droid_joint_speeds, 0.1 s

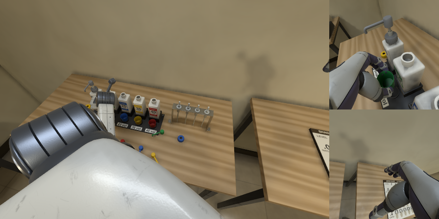R joints 104 18 -75 82 -113 94 -120, 624 -26 573, 0 0 -100, 100 0 0, 96, tips 15 -12 123, 21 106 124, 4 106 125, -13 107 122, -28 104 102. L joints -6 5 57 105 -19 -71 71, 251 666 132, 32 20 -93, 47 -88 -3, 35, tips 15 -21 124, 24 -70 126, 7 -71 125, -10 -42 56, -22 -41 51. Torso joints 849. Base. Head 44 52. Camera 104 52 774, 44 43 -79, 69 -72 0

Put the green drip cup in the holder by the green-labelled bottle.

[-0.01, 0.01, 0.00, 0.02, 0.00, 0.00, 0.01, 0.00, 0.000, 0.000, 0.000, 0.000, 0.000, 0.000, 0.000, 0.000, 0.000, 0.000, 0.000, 0.000, 0.000, 0.000, 0.000, 0.00, -0.06, -0.02, -0.49, -0.13, 0.50, 0.22, 0.79, 0.000, 0.000, 0.000, 0.000, 0.000, 0.000, 0.000, 0.000, 0.000, 0.000, 0.000, 0.000, 0.000, 0.000, 0.000, 0.004, 0.000, 0.000, 0.00, 0.00, 0.00]
